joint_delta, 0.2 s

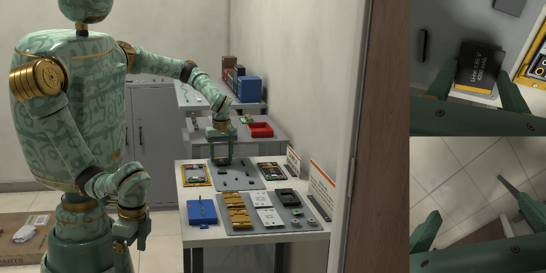R joints 24 -11 35 109 82 164 63, 373 -367 -9, -7 0 -100, 0 100 0, 110. L joints 71 57 -87 107 97 -91 -165, 436 283 22, 1 0 -100, -90 -44 -1, 57. Torso joints 335. Base. Camera 808 -1204 604, -27 91 -31, 96 28 -1

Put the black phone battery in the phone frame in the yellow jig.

R500500501500500500499500 L508505502510510490507496 B500500500
